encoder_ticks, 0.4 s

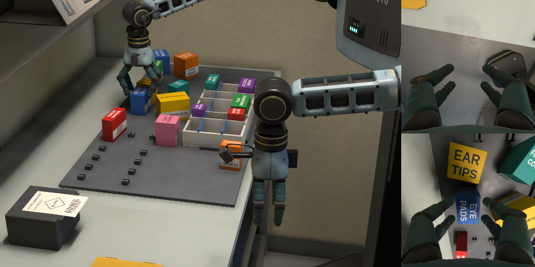R joints 76 68 -90 68 -90 76 40, 492 -508 78, 0 0 -100, -77 64 0, 50, tips 19 -33 131, 19 33 131, -19 33 131, -19 -33 131. L joints 89 43 -97 76 -89 82 -87, 559 259 135, 0 0 -100, -51 -86 0, 49, tips 19 32 131, 19 -32 131, -19 -32 131, -19 32 131. Torso joints 679. Base. Camera 1155 1121 810, -42 -79 -45, -89 47 0
2907,2823,1028,2823,1024,2907,2500,50,19,-33,131,19,33,131,-19,33,131,-19,-33,131,3060,2535,939,2918,1035,2980,1055,49,19,32,131,19,-32,131,-19,-32,131,-19,32,131,679,0,0,2048

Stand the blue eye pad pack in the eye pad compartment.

2904,2822,1027,2821,1025,2904,2499,51,19,-33,131,19,33,131,-19,33,131,-19,-33,131,3060,2535,939,2917,1035,2980,1055,49,19,32,131,19,-33,131,-19,-32,131,-19,32,131,679,0,0,2048
